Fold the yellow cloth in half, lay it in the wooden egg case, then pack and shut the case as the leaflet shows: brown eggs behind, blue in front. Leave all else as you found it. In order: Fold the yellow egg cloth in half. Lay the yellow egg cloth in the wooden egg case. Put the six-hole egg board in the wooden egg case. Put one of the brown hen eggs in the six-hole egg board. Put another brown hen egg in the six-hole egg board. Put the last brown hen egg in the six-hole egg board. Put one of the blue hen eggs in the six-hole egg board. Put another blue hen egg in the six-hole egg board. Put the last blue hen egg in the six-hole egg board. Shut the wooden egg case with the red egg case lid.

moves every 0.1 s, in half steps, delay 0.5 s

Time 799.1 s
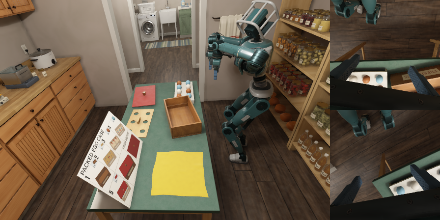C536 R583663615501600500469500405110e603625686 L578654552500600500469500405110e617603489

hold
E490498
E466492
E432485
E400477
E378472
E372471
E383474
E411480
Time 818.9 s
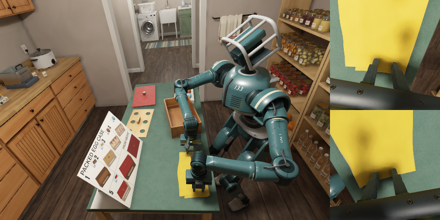C536 R518709425500600500400500510030e511642499 L519708368500600499600500490030e593655351

hold
R500500500
hold
R500502500 L498504499
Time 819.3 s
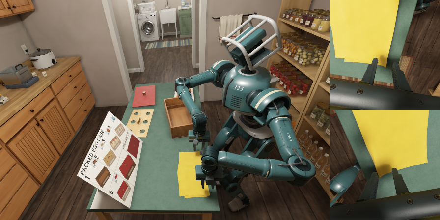C536 R529703424500600500400500510032e512638497 L530702367500600499600500490033e603651348

R496516501 L487518501
R491532502 L476534504
R492540500 L479542502
R496540501 L492540500
R502526501 L500526500
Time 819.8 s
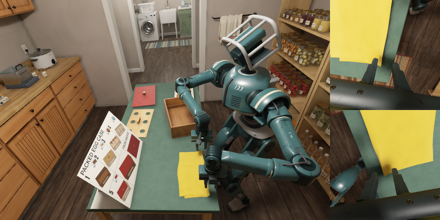C536 R533703424500600500400500510032e513638496 L533702367500600500600500490033e606650347

hold
R500500500
R500500500500500500468 L500500500500500500467
hold
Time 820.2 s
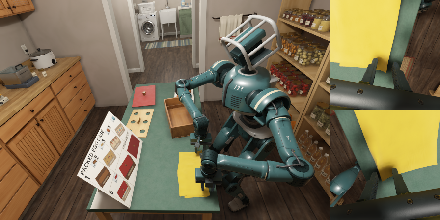C536 R531710424500600500401500510032e513641496 L529709367500600500600500490033e603653348

hold
hold
hold
hold
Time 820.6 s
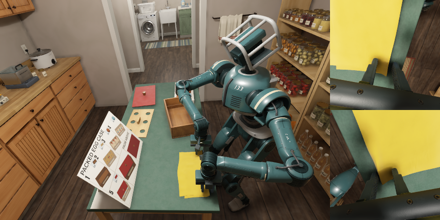C536 R531712424500600500400500510032e513642496 L530711368500600500600500490033e603654348

hold
hold
hold
hold
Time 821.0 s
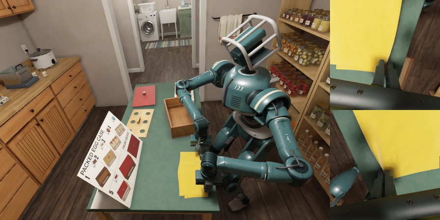C536 R532712424500600500400500510002e513642496 L530711368500600500600500490006e603654348

R487476501 L489476501
R474448503 L474448503
R461420505 L460420503
R455406506 L453406505
R451396505 L451398505
R450396506 L448398506e437464515
R452396509 L450398508e441450516
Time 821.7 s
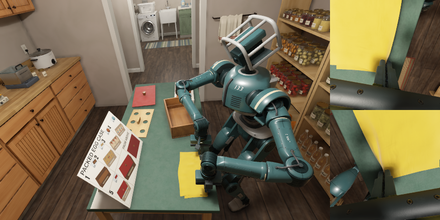C536 R531710424500600500400500510002e513642496 L529709368500600500600500490002e602654348

R452398515e500474506 L452398515500500500500e442434521
R457402533500498500500e499448533 L459402534e450424523
R465412557 L467410557500498500500e457418527
R473422578500496500500 L479422579500496500500e467422528
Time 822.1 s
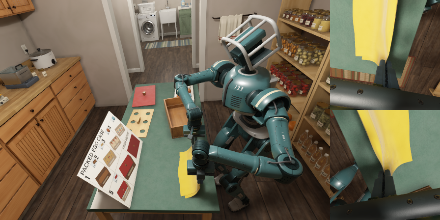C536 R521692425500600500400500510002e511632500 L520691368500600500600500490002e592650350

R482434593500494500500 L488434592502494501500e470426531
R483444601500492500500 L494444600502494501500e472434533
R485452604501492498500 L495452605502492501500e466450538
R484464606502492499500e499482598 L494462609500492500500e461462543
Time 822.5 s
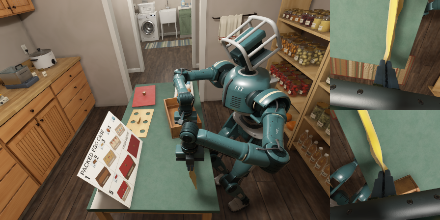C536 R513673427500600500400500509002e511623504 L511671371500600500600500490002e580637354

R483474610502494501500e507478604 L493472612501494498500e461460549
R484482614502494501500e511490607 L494482615502494499500e460460553
R484490614501492498500e514508604 L494490615502492501500e459472555
R482498613501492498500e522506604 L492496614502492501500e456482560
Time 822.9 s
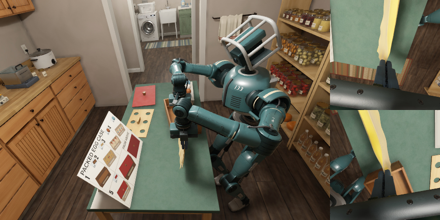C536 R507655447500600499400500505002e508615522 L507654390500600500600500494002e573621361

R482502613502492501500e533502603 L492500614502492501500e455484564
R484502614502492501500e536510600 L494502615500492500500
R484504614501492498500e537524594 L494504615500492500500
R481506615501492498500 L494504615502492499500
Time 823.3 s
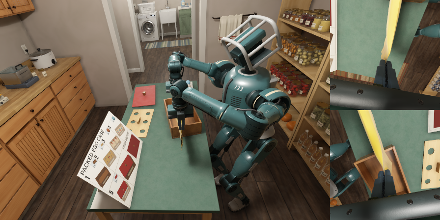C536 R503649470499600500400499500002e509612544 L506648414500600500600500500002e564612371

R481506615502492501500 L494504615502492499500
R482504611502492501500 L495504613500492500500
R484508608502494501500 L494508609500494500500
R488516584502494501500 L495514584502496501500
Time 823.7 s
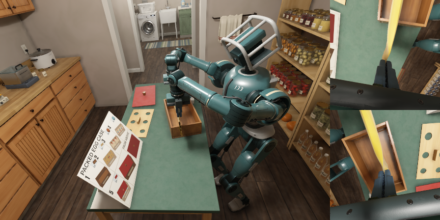C536 R500649494500600500400500494002e515614566 L504648438500600499600500506002e555609385

R492522556 L497520555502496501500
R495514526 L499516525
L500506508
hold
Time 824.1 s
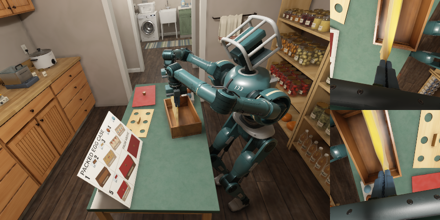C536 R496650515500600500401500489002e525621583 L503649459501600500599499511002e547607403

hold
hold
hold
hold
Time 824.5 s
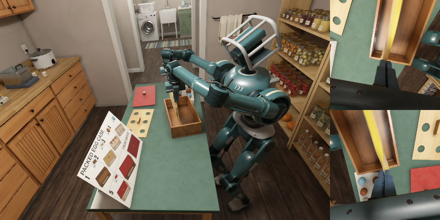C536 R494654531500600500401500486002e531626591 L502652475500600500599500514002e544608414

hold
hold
hold
hold
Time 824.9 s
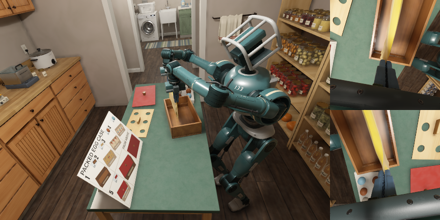C536 R494654531500600500401500486002e531626591 L502652475500600500599500514002e544608414

hold
hold
hold
hold
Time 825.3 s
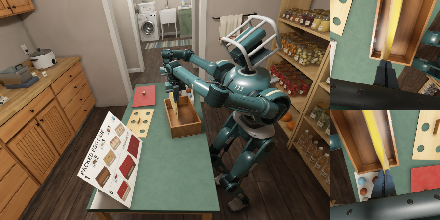C536 R494653531500600500401500486002e531626591 L502652475500600500599500514002e544608414

hold
hold
R494524500 L492522500
R483548501 L483548501
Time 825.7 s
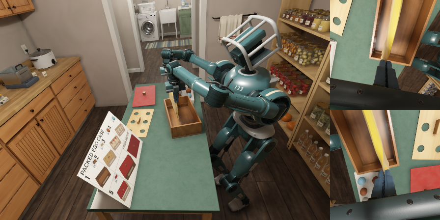C536 R494653531500600500401500486002e531626591 L502652475500600500599500514002e544608414

R472574502 L472576502
R472588502e501520504 L472590504
R491592504500498500500e511522513 L490592505
R517582507e518524518 L517582507
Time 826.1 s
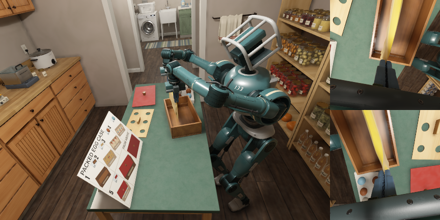C536 R494653531500600500401500486002e531626591 L502652475500600500599500514002e544608414

R543570508e530526527 L543568508
R560560509e539522532 L561558511500498500500
R566556509 L568554511
R566556509 L566556511
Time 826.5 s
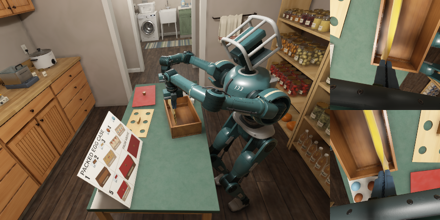C536 R489667531500600500401500486002e531630592 L497666475500600500599500514002e541616414

R562560509 L562558509e498510491
R558564508 L560562509
R552562507 L555560510
R546558507 L548558508
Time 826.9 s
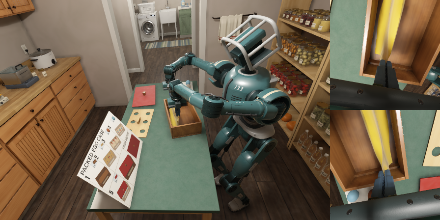C536 R496683533500600500401500485002e536635597 L504681477500600500599500514002e540621411

R534548506 L534548506
R522538504500500500510 L522538504501500498510
R512522501 L514522502
R510508501 L510508501500500500500
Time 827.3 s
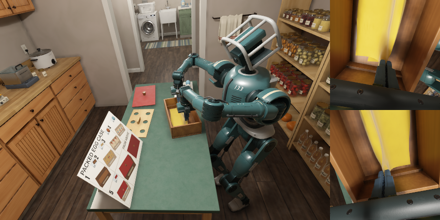C536 R509696535500600500401500485002e544639602 L517694479500600500599500515002e540624409

R508502500 L508500500
R508500502 L506500502
R504500501 L504500501
hold
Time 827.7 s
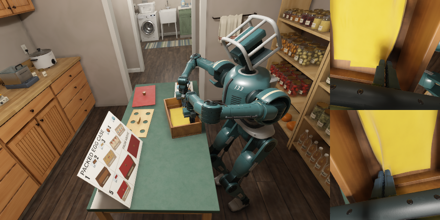C536 R517706536500600500401500486003e548641604 L525705480500600500599500515009e539628410

hold
hold
L484484497500500500508
L464470496500500500538
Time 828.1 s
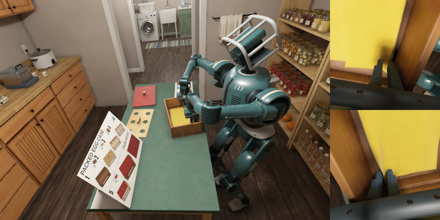C536 R519707536500600500401500486012e549641604 L527706480500600500599500515012e539628410

L431480495
L410502493500500500537
L423520494
L451530496
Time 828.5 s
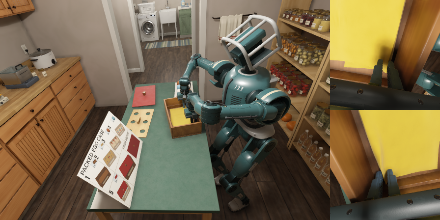C536 R519707536500600500401500486012e549641604 L527706480500600500599500515012e539628410

L478532498
L494530500
L500518500
hold
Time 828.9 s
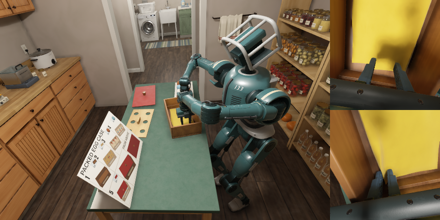C536 R519707536500600500401500486012e549641604 L512703479500600500599499515045e538629411

hold
hold
L500502500
L502502501
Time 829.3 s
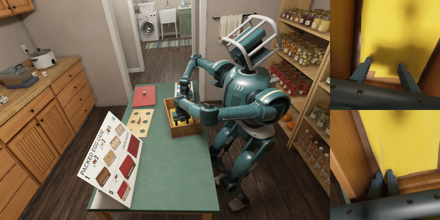C536 R519707536500600500401500486012e549641604 L508709479500600500599500514060e538634413

L510502501
L521500500
L525500499
L528500498
L525500499
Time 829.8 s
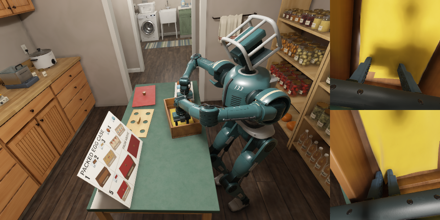C536 R519707536500600500401500486012e549641604 L508709479500600500599500515060e537634413

L523500498
L515500500
hold
hold
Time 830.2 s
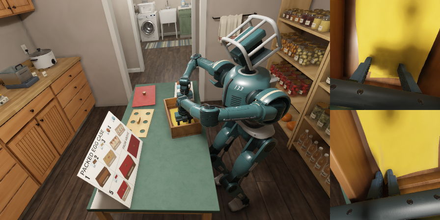C536 R519707536500600500401500486012e549641604 L512710479500600500599500514060e538634412

R498474499 L500472500
R492446498500498500504 L500442500
R471424494500492500500 L499412498
R445420490502484501507 L499398496e513442489
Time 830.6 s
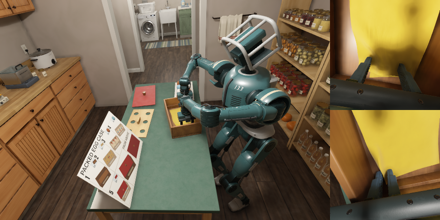C536 R519707536500600500401500486012e549641604 L516710478500600500599500515060e538633410

R418430487504478501500 L506394481
R403448482506474502506 L518404459
R395462480506470502500e429474450 L531434430
R392468477508466502508e432470447 L541464408
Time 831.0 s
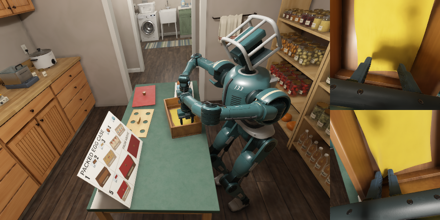C536 R518702536500600500401500485014e549640604 L516704478500600500599500515060e539630409

R389476474507462504500 L548486397
R389486472507460504510 L551492396498500499500
R389498468507454506500 L549492395
R388508463508450509512 L549492394e577498406
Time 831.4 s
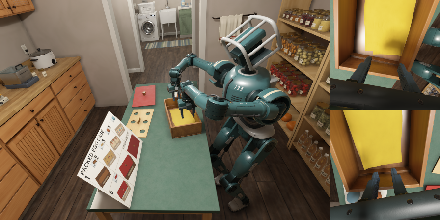C536 R500687533499600503405500468027e539637599 L518681473500600500599500515060e542618404

R391518460508446509500 L549494394500500500500
R391524458507444510512 L549494394
R394530457507442510500 L549494394498500499500
R394534455507442512512 L549492394
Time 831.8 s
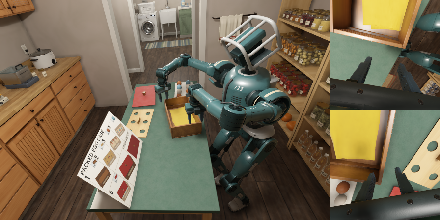C536 R477682527496600506418501443045e525632587 L529677452500600500599500515060e553615384

R396540456505444512500 L548492393e615524440
R403544460503446511505 L547492393498500499500e621528449
R432546470502460509500 L549494394e622538460
R459544482502476507500 L549494394e620544472
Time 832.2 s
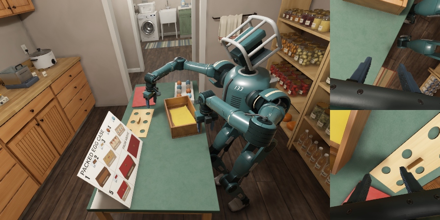C536 R457685520489599508441500419065e514632572 L538676432500600501599500515060e570617364

R483530495 L549492394498500499500
L549492394
R498502501499500502500 L549492394496500499500
L549492395
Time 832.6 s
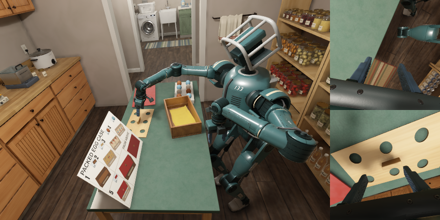C536 R434693509479598504482500402080e506636555 L550674408500600501599500515060e595622351

L539492414
L528496437
L514498467
hold
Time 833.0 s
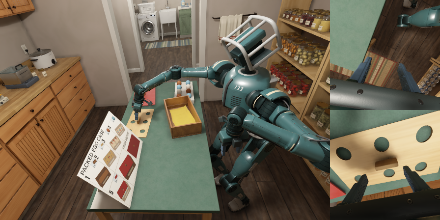C536 R431698508476597503488500401080e505640550 L560672386500600501599500514060e620632347

hold
hold
R498522499
R497544497
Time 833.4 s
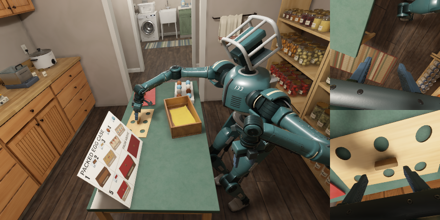C536 R431698508476597503489500401080e505640550 L568671371500600501599500514060e635640349

R497556497
R497550495
R499530498
R498510499
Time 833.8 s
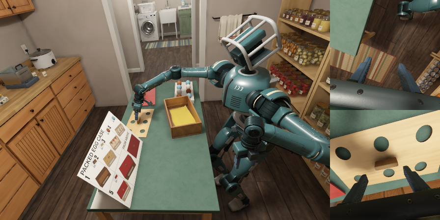C536 R431699508476597503488500401080e505640550 L568671370500600500599500514060e636640349

hold
hold
R501500498500500500460
R500500500500500500460
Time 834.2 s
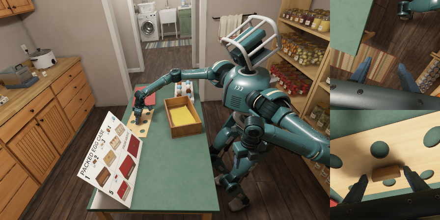C536 R430709507476597503488500401080e505644548 L568671370500600500599500514060e636640349

R500500500500500500460
R500500500500500500460
R500500500500500500460
R500500500500500500490
R500500500500500500490
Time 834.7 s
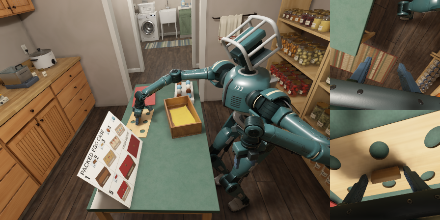C536 R430710507476597503488500401075e505645548 L568671370500600500599500514060e636640349

R500500500500500500490
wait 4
R500476500
R500448500
R500416500
R504398499
R515392498500498500500
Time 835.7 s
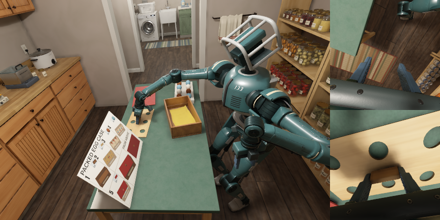C536 R430709507476597502488500401059e505645548 L568671370500600500599500514060e636640349

R534402497500496500500
R565436498500494500500e519460556
R591468495500492500500
R607492496501490498500
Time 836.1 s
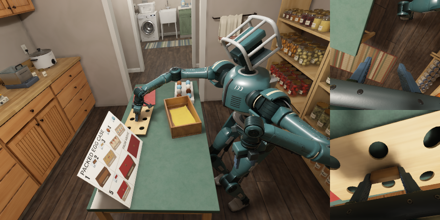C536 R430700507476597503489500401059e505641549 L568671370500600500599500514060e636640349

R610500494499490498500
R610504494498490499500
R609504492500490500500
R609504492501490498500
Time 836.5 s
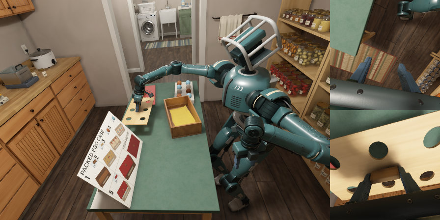C536 R437681506475597502491500400059e507631556 L568671370501600500599499514060e636640349

R610504492499490498500
R612504495499490498500
R612504493500488500500e519494526
R610504492500488500500e515492519
